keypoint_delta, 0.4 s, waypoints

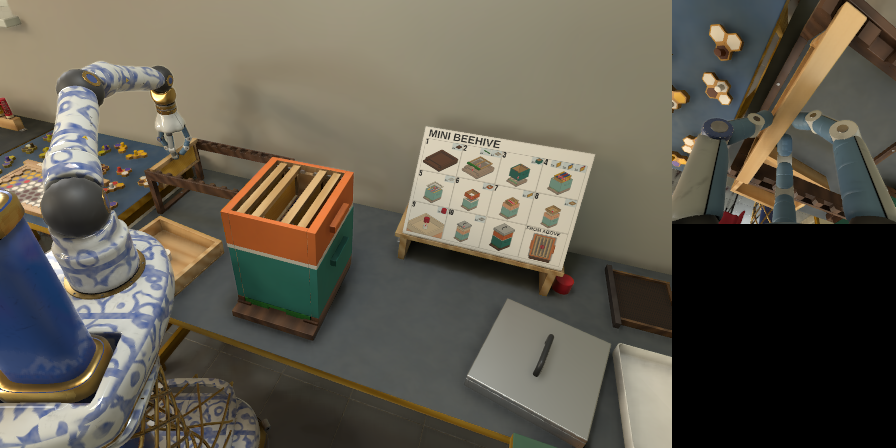R -532 708 1276, -4 100 2, 93 4 -37, 23, tips 0 -22 146, 15 10 146, -15 10 146. Base. Camera 884, 0 62 78, 100 0 0

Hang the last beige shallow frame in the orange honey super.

R502477500515500492482499505t500511496i493494496m506493496
